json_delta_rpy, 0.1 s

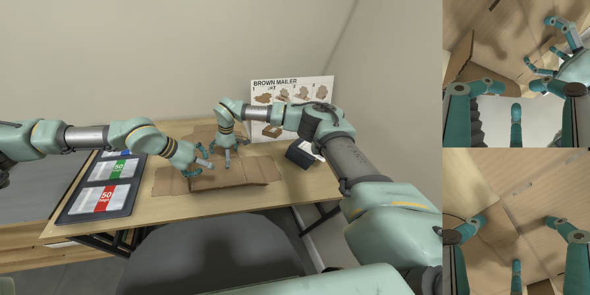R 551 -89 18, 0 0 -100, -51 86 0, 112, tips 0 -65 146, 53 33 147, -56 33 147. L 430 -2 111, 11 -63 -77, 97 -10 22, 42, tips 0 31 135, 24 -14 132, -24 -14 133. Base. Camera 103 -10 534, 69 -9 -72, -13 -99 0

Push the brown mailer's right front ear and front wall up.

{"right": {"position": {"x": -1.6, "y": -0.3, "z": 17.2}, "rotation": {"roll": 0.2, "pitch": 0.1, "yaw": -0.4}, "grip": 0.77, "index": {"index_x": 0.9, "index_y": 0.2, "index_z": -0.2}}, "left": {"position": {"x": 3.0, "y": 1.9, "z": -5.9}, "rotation": {"roll": 3.6, "pitch": 1.9, "yaw": 3.9}, "grip": 0.31, "index": {"index_x": 1.4, "index_y": -0.5, "index_z": 0.0}}}
